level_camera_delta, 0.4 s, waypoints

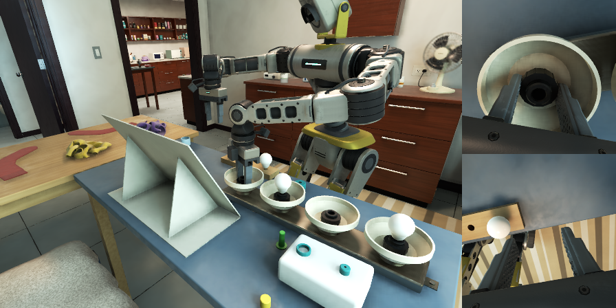R -76 277 989, 0 100 0, -74 0 67, 53. L 25 385 683, 0 100 1, 41 1 -91, 42. Base. Camera 450, -1 40 92, 100 4 0

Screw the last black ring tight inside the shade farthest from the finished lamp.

R500500500 L500500499499501500515 B500500500
